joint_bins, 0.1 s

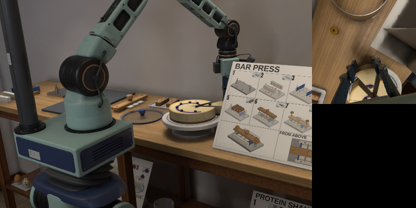R joints 12 41 -9 89 8 52 24, 554 -172 88, 0 0 -100, -74 -67 0, 48. Torso joints 414. Base. Camera -687 -825 538, 75 60 -29, 61 -79 -8

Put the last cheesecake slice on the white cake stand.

126 125 128 134 128 125 129 88 128 128 128 128
